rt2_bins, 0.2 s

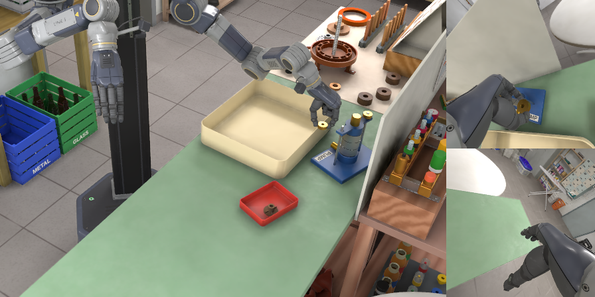R 573 -56 394, 0 0 -100, 100 0 0, 96, tips 15 -12 123, 21 106 124, 4 106 125, -13 107 122, -28 104 102. L 482 561 194, 0 -1 -100, -40 -92 0, 14, tips 15 -25 124, 15 -64 126, 7 -44 64, -10 -41 57, -21 -40 52. Base. Camera 1816 -83 1268, -75 19 -64, 21 98 5

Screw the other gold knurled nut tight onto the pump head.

0 128 128 128 128 128 128 0 128 128 128 128 128 128 128 128 128 128 128 128 128 128 128 119 160 134 129 129 154 254 128 128 128 128 128 128 128 127 127 127 127 127 128 127 127 128 128 128
